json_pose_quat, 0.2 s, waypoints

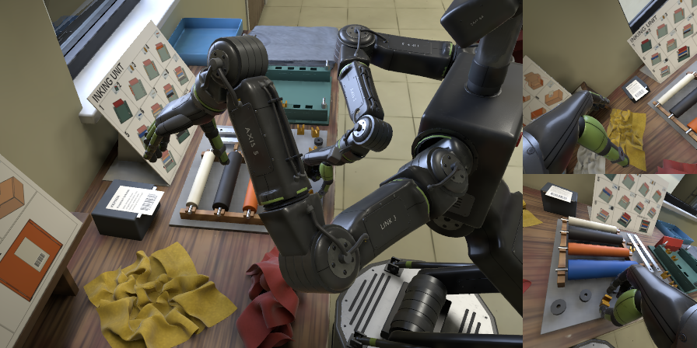R 304 167 44, 4 23 -97, 98 -20 0, 14, tips 15 26 124, 15 66 126, 7 43 74, -10 40 66, -21 39 60. L 400 448 329, 1 0 -100, -97 -25 -1, 96, tips 15 12 123, 21 -106 124, 4 -106 125, -13 -107 122, -28 -104 102. Base. Camera -40 888 829, 41 -61 -67, -85 -52 -5
{"right": {"position": [0.304, 0.167, 0.044], "rotation": [0.077, -0.768, -0.629, -0.092], "gripper": 0.014, "thumb": [0.015, 0.026, 0.124], "index": [0.015, 0.066, 0.126], "middle": [0.007, 0.043, 0.074], "ring": [-0.010, 0.040, 0.066], "little": [-0.021, 0.039, 0.060]}, "left": {"position": [0.400, 0.448, 0.329], "rotation": [0.003, -0.791, 0.612, -0.002], "gripper": 0.096, "thumb": [0.015, 0.012, 0.123], "index": [0.021, -0.106, 0.124], "middle": [0.004, -0.106, 0.125], "ring": [-0.013, -0.107, 0.122], "little": [-0.028, -0.104, 0.102]}, "base": [0.000, 0.000, 0.000]}

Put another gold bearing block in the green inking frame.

{"right": {"position": [0.303, 0.166, 0.038], "rotation": [0.080, -0.767, -0.631, -0.092], "gripper": 0.008, "thumb": [0.015, 0.030, 0.124], "index": [0.015, 0.060, 0.126], "ring": [-0.010, 0.040, 0.065]}}
